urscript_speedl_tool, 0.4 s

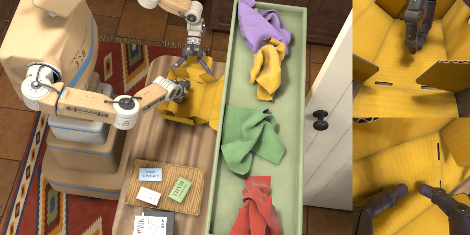R 57 1624 1010, 29 84 47, 44 -55 71, 14, tips 0 -13 144, 0 18 146. L 77 1615 1077, -10 47 -88, -99 0 12, 126, tips 0 94 133, 0 -92 135. Base. Camera 1646, 1 88 48, 100 -1 0

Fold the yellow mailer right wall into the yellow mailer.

speedl(in_tool([0.001, 0.001, 0.000, 0.00, 0.00, 0.00]), a=5) # right
rq_move(170) # right
set_thumb([0.000, -0.011, -0.001]) # right
set_index([0.000, 0.000, 0.000]) # right
speedl(in_tool([0.005, 0.017, -0.015, 0.06, -0.01, -0.03]), a=5) # left
rq_move(1) # left
set_thumb([0.000, -0.005, 0.002]) # left
set_index([0.000, 0.025, 0.011]) # left
set_base([0.000, 0.000, 0.000])
